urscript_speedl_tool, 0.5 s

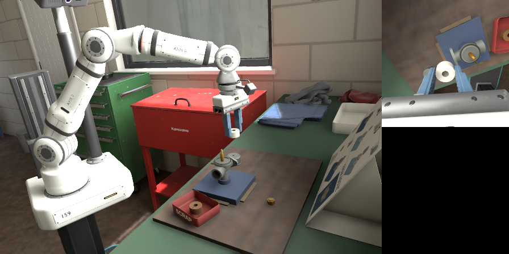R 93 343 845, 1 100 -1, -79 1 -62, 35. Base. Camera 1348, -4 35 94, 99 12 0

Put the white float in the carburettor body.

speedl(in_tool([0.016, 0.118, 0.025, 0.00, 0.00, 0.00]), a=5)
rq_move(191)
set_base([0.000, 0.000, 0.000])
